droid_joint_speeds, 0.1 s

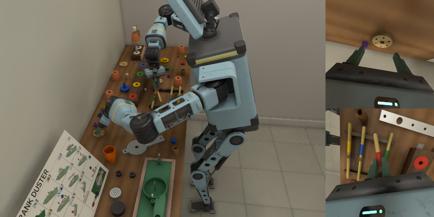R joints 118 39 -115 125 93 -58 147, 345 -109 930, -11 22 -97, 90 43 0, 11. L joints 93 37 -95 92 42 -60 71, 617 195 875, 58 0 -82, 0 100 0, 81. Torso joints 467. Base. Camera 134 1165 1877, 10 -75 -65, -99 -12 -2

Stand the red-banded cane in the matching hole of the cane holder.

[0.27, -0.46, -0.14, -0.13, -0.03, -0.30, -0.09, 1.00, -0.05, -0.02, -0.02, -0.04, -0.01, 0.04, 0.00, 0.26, 0.012, 0.000, 0.000, 0.00]
